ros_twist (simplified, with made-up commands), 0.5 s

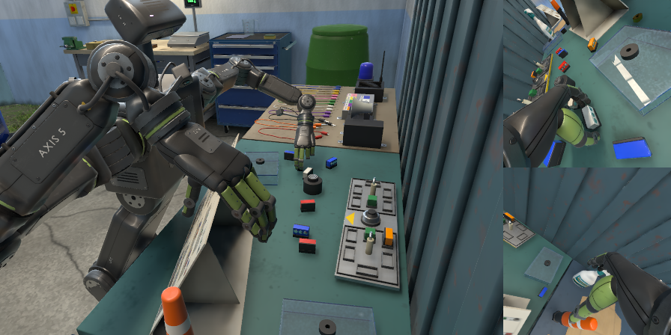R 381 -381 376, 0 0 -100, 100 0 0, 96, tips 15 -12 123, 21 106 124, 4 106 125, -13 107 122, -28 104 102. L 326 448 29, 1 0 -100, -12 99 0, 60, tips 15 -9 124, 24 -84 126, 6 -84 126, -10 -40 66, -21 -39 60. Base. Camera 548 -734 660, -29 83 -48, 95 31 -5

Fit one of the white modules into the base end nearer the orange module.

right_twist: {linear: {x: 0.000, y: 0.000, z: 0.000}, angular: {x: 0.00, y: 0.00, z: 0.00}}
right_gripper: {position: 0.096}
right_thumb: {thumb_x: 0.000, thumb_y: 0.000, thumb_z: 0.000}
right_index: {index_x: 0.000, index_y: 0.000, index_z: 0.000}
right_middle: {middle_x: 0.000, middle_y: 0.000, middle_z: 0.000}
right_ring: {ring_x: 0.000, ring_y: 0.000, ring_z: 0.000}
right_little: {little_x: 0.000, little_y: 0.000, little_z: 0.000}
left_twist: {linear: {x: 0.001, y: -0.001, z: -0.009}, angular: {x: 0.00, y: 0.00, z: 0.00}}
left_gripper: {position: 0.060}
left_thumb: {thumb_x: 0.000, thumb_y: 0.000, thumb_z: 0.000}
left_index: {index_x: 0.000, index_y: 0.000, index_z: 0.000}
left_middle: {middle_x: 0.000, middle_y: 0.000, middle_z: 0.000}
left_ring: {ring_x: 0.000, ring_y: 0.000, ring_z: 0.000}
left_little: {little_x: 0.000, little_y: 0.000, little_z: 0.000}
cmd_vel: {linear: {x: 0.000, y: 0.000}, angular: {z: 0.000}}
